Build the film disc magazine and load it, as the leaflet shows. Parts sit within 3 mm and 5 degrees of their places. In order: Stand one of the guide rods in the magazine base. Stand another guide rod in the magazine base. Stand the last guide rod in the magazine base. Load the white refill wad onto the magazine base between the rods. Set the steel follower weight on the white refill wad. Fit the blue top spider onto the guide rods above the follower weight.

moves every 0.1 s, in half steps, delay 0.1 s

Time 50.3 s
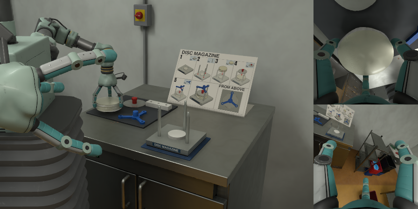C521 R475544367567525570572499431142t500418647i571541647m429541647e409593331 L443638625500600500589500453126t500572647i561465647m439465647e381550613

Lt500497500i497502500m503502500
Lt500497500i501500500m503502500
Lt500499501i497502501
Lt500493502i489506502m510506502
Lt500486502i480511502m518510502
Lt500484501i478512501m520512501
L498498500m520511501
L498496500
L498490498t500486501i480512501
L500482498t500487501i481512501m519511501
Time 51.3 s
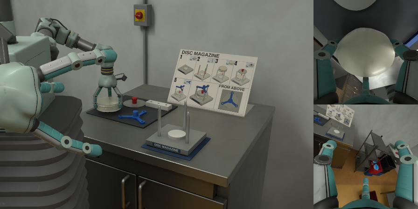C521 R475544367567525570572499431142t500418647i571541647m429541647e409593331 L443639625500600500589500453118t500568647i558466647m443467647e381550613

L509468488t500488501i482511501m518510501
L521452475i483510501m517509501e500500500
L540440454t500489501i484509501m516509501
L561430435m515508501
L576430420t500490501i485509501
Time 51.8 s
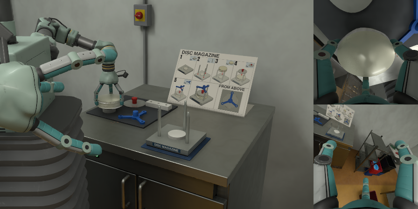C521 R475543367567525570572499431142t500418647i571541647m429541647e409593331 L446633622500600500589500454118t500568647i558466647m443467647e381550613

L584432410
L587438406m514508501
L589442404
L591446402
L591448402
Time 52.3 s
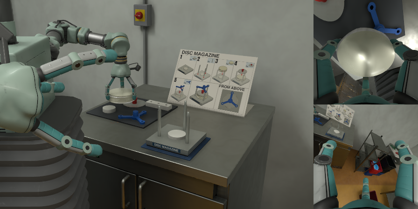C521 R475544367567525570572499431142t500418647i571541647m429541647e409593331 L464620604500600500589500453119t500568647i559466647m443467647e395554615

L593450400
L593452400
L593454400e643538475
L593456400e644522465
L593456400
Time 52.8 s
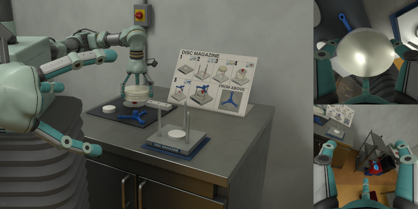C521 R475544367567525570572499431142t500418647i571541647m429541647e409593331 L483611584500600500589500454119t500568647i558466647m443467647e421564614

L593458400t500491501i486508501
L593460398
L593464398e625482434
L593468398m513507501e618478428
L593474400e612474421
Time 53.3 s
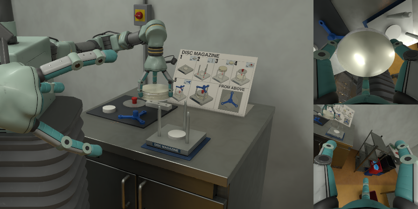C521 R475544367567525570572499431142t500418647i571541647m429541647e409593331 L503603563500600500589500454119t500568647i559466647m443467647e449564603

L587482408e600474423
L576492420e584484428
L557502439e561494443
L534512464e536504464
L515514485
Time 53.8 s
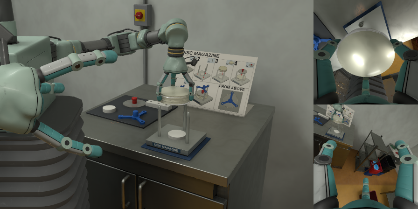C521 R475544367567525570572499431142t500418647i571541647m429541647e409593331 L521601545499600500589501454119t500568647i558466647m443467647e468560588

L502512496
hold
hold
hold
hold
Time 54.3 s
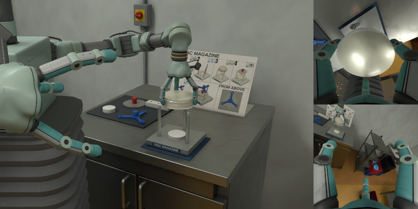C521 R475544367567525570572499431142t500418647i571541647m429541647e409593331 L523604542500600500589500454119t500568647i558466647m443467647e470561586

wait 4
L496496504
hold
L496496504
hold
hold
L496498502
L496502502498500500500
L496508502
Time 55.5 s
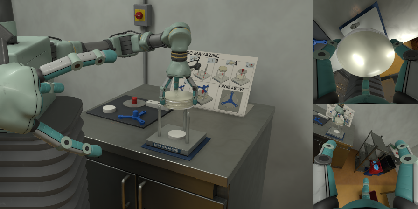C521 R475544367567525570572499431142t500418647i571541647m429541647e409593331 L523604543500600500589500453119t500568647i558466647m443467647e470561587

L498510502
L498512502
L498510502
L498510502
L498510502
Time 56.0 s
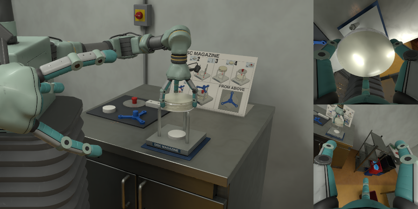C521 R475544367567525570572499431142t500418647i571541647m429541647e409593331 L523607543500600499589500454119t500568647i558466647m443467647e469563587

L496510500
L496510500
L496510502
L498510502
L498510502
